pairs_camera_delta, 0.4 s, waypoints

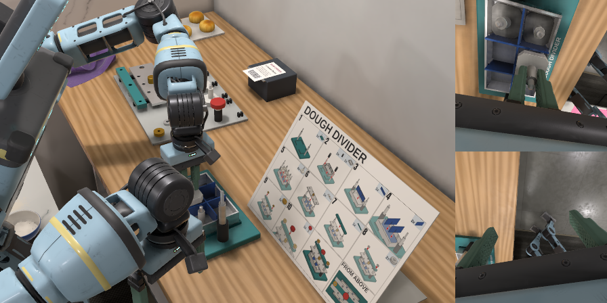R -90 218 917, 1 79 61, -65 47 -60, 110. L -87 79 1310, 1 79 61, -87 30 -38, 15. Base. Camera 1789, -1 -79 -61

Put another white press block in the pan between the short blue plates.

R: position x=+0 y=+0 z=+0 | L: position x=+0 y=+5 z=+4 rotation rx=+0.0 ry=+0.4 rz=+0.3 grip=-15 | base forward=+0 left=+0 turn_left=+0.0
